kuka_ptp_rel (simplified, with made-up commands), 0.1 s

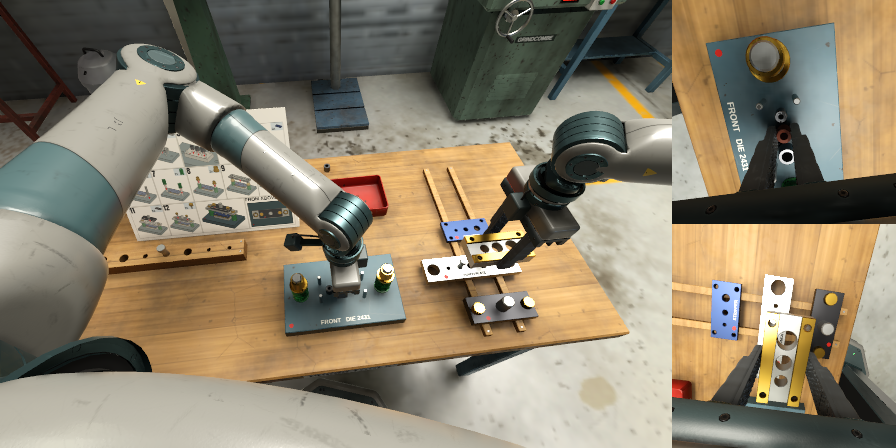R joints 97 50 -111 126 -96 75 -31, 481 -241 160, 0 0 -100, -95 -31 0, 58. L joints 83 20 -117 128 65 -72 42, 384 54 48, 0 0 -100, 95 31 0, 19. Torso joints 857. Base. Head 12 56. Camera 127 12 690, 54 11 -83, 20 -98 0

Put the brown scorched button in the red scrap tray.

R: GRIP(47.8)
L: PTP_REL {A1 0.72, A2 0.07, A3 0.55, A4 0.66, A5 0.89, A6 -0.36, A7 0.19}
L: GRIP(0.3)
